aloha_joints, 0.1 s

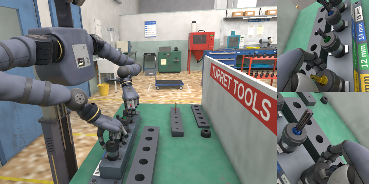R joints 73 86 -106 131 47 -32 31, 382 -279 118, -1 0 -100, 84 54 0, 42, tips 14 17 124, 24 74 125, 6 75 125, -10 43 56, -22 42 51. L joints 48 40 -81 133 32 -67 38, 346 18 119, 0 -1 -100, -60 80 0, 56, tips 15 -11 124, 23 -83 126, 6 -82 125, -10 -40 66, -21 -39 59. Torso joints 811. Base. Camera 646 -811 494, -27 92 -29, 96 27 -4
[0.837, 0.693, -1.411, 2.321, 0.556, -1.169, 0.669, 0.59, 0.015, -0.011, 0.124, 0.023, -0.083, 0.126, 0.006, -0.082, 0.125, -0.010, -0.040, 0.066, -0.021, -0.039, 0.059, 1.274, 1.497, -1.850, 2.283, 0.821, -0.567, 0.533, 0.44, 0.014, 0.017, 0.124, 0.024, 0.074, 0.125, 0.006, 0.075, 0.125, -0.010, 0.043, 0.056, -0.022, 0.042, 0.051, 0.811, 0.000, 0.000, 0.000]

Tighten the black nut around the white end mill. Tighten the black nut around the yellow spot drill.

[0.754, 0.616, -1.383, 2.350, 0.369, -1.390, 0.916, 0.59, 0.015, -0.011, 0.124, 0.023, -0.083, 0.126, 0.006, -0.082, 0.125, -0.010, -0.040, 0.065, -0.021, -0.039, 0.059, 1.212, 1.470, -1.818, 2.352, 0.511, -0.745, 1.017, 0.29, 0.016, 0.039, 0.119, 0.023, 0.064, 0.123, 0.007, 0.065, 0.122, -0.010, 0.044, 0.056, -0.022, 0.042, 0.051, 0.811, 0.000, 0.000, 0.000]
